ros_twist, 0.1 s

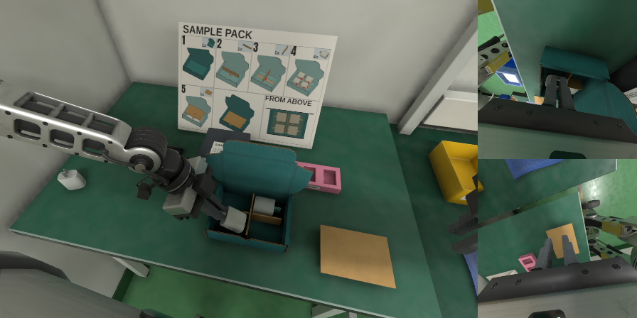R 333 -260 184, 0 0 -100, -100 0 0, 19. L 315 130 69, 5 -52 -85, 100 10 0, 6. Base. Head 17 52. Camera 112 22 535, 59 18 -78, 30 -96 0

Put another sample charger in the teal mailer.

right_twist: {linear: {x: 0.000, y: 0.000, z: 0.000}, angular: {x: 0.00, y: 0.00, z: 0.00}}
right_gripper: {position: 0.019}
left_twist: {linear: {x: -0.003, y: -0.002, z: -0.039}, angular: {x: 0.51, y: 0.03, z: 0.00}}
left_gripper: {position: 0.006}
cmd_vel: {linear: {x: 0.000, y: 0.000}, angular: {z: 0.00}}
head: {pan: 0.00, tilt: 0.00}
